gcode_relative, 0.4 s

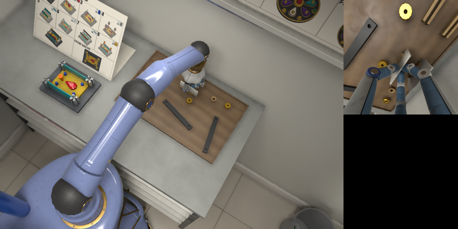R 675 -61 902, 1 0 -100, 100 -3 1, 7, tips 0 -13 147, 8 5 147, -10 7 146. Base. Camera 39 -266 2079, 38 15 -91, 53 -85 7

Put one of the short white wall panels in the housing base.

G91 G1 X0.5 Y0.1 Z29.2 A0.0 B0.0 C0.0 S0.0
M100 (thumb) 0.0 17.6 -9.7
M100 (index) -16.2 -9.6 -14.4
M100 (middle) 20.9 -11.9 -13.1
